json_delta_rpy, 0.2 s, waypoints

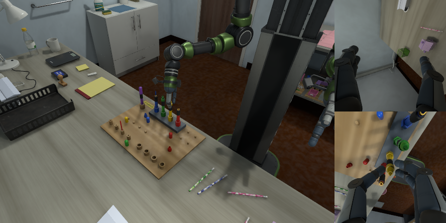R 398 -333 144, -2 -1 -100, -91 -41 2, 19, tips 0 -19 146, 12 17 147, -12 18 147. L 546 223 406, 86 0 -51, -51 0 -86, 126, tips 0 75 145, 12 -74 147, -12 -74 147. Base. Camera 1047 142 775, -60 -46 -65, -60 80 -1

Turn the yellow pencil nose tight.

{"right": {"position": {"x": 1.0, "y": -0.1, "z": 0.4}, "rotation": {"roll": 0.7, "pitch": -0.3, "yaw": 37.5}, "grip": 0.16, "thumb": {"thumb_x": 0.0, "thumb_y": -0.1, "thumb_z": 0.0}, "index": {"index_x": 0.0, "index_y": 2.0, "index_z": 0.0}}, "left": {"position": {"x": -0.1, "y": -0.1, "z": 0.1}}, "base": {"forward": 0.2, "left": 0.0, "turn_left": 0.0}}
